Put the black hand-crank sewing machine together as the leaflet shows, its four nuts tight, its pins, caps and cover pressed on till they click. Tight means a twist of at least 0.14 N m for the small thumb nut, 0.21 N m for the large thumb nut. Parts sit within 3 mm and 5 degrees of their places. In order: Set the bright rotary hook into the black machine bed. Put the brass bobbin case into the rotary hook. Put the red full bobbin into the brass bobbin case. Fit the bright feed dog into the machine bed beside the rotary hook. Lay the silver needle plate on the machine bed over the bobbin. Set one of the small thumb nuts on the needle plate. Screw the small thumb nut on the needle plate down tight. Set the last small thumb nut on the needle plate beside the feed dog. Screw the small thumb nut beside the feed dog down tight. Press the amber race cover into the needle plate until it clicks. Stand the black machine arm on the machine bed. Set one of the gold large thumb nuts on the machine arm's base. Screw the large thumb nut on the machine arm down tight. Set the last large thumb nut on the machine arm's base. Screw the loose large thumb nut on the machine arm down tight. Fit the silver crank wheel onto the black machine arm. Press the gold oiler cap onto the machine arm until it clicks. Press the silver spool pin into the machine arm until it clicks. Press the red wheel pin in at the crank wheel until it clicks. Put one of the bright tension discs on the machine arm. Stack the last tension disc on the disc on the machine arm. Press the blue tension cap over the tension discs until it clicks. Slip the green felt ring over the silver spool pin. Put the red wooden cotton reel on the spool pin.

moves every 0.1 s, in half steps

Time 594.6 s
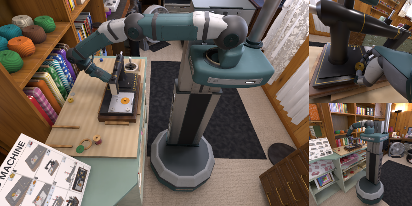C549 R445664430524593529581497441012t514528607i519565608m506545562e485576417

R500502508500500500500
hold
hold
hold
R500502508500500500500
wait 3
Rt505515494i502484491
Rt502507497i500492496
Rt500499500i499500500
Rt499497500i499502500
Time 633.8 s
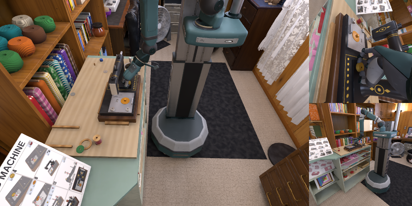C549 R467662430473594523433499426006t505532608i528560608m506545570e505525445

Rt510507497i495493496
Rt510508496i495493496
Rt510507496i494493496
Rt510507495i494492495
Rt511508495i495492495
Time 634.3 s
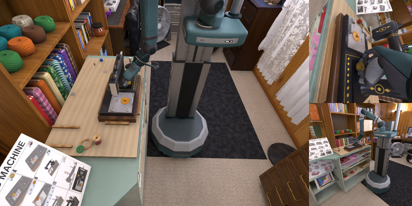C549 R467662430474594523433499426008t510531607i523564609m506545570e505525445

Ri496490494
Ri498490494
Rt503496500i498501498
Rt502495500i500504498
Rt501495501i502504499
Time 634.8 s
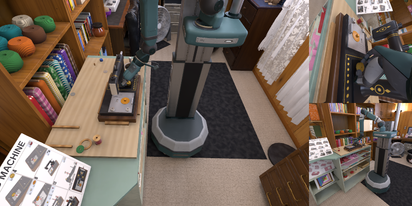C549 R467662430474594523433499426015t516527606i517567608m506545570e505525445

Rt496498501i506502500
Rt490500500i510498500
Rt486503500i512495500
Rt489504500i508495500
Rt497507500i503493499
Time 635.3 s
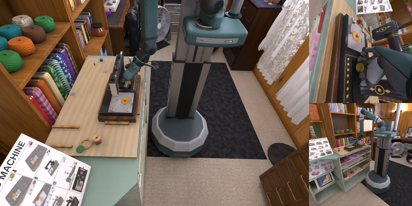C549 R466662430473594523433499426012t502528607i531564608m506545570e505525445

Rt504510498i496490497
Rt508512497i494488496
Rt509509498i494492497
hold
Rt510507497i495494496
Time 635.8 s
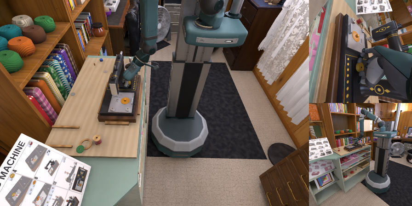C549 R467662430473594523433499426006t505531608i527560608m506545570e505525445

Ri495493496
Rt510508495i495493495
Rt510507495i494493495
Rt511508495i495492495
Ri496491495
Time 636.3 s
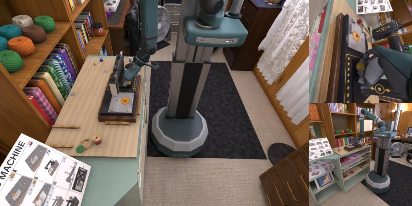C549 R467663431474594523433499426009t511531607i521565609m506545570e505525445

Rt509508496i498490495
Rt504496500i498500498
Rt503495500i499503498
Rt502495500i500504498
Rt498497500i503503499
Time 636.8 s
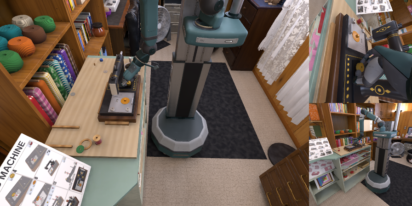C549 R467662430474594523433499426016t517526606i518568608m506545570e505525445

Rt492500500i508500500
Rt487502500i512497500
Rt487504500i511495500
Rt493505500i505494500
Rt501509499i498491498
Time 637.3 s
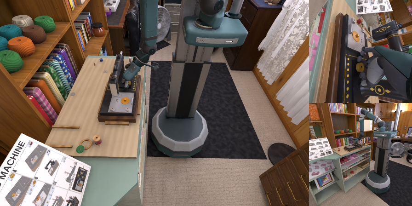C549 R466662430473594523433499426010t502529606i531563608m506545570e505525445

Rt507512498i494489497
Rt510510498i494490496
Rt509508498i495493497
hold
Rt509507497i495493496
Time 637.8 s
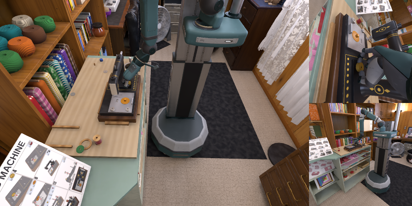C549 R467662430473594523433499426006t506532607i528561608m506545570e505525445

Rt510507496i495493495
Rt511507496i494493496
Rt511507495i494492495
Rt510507496i494491495
Rt509508496
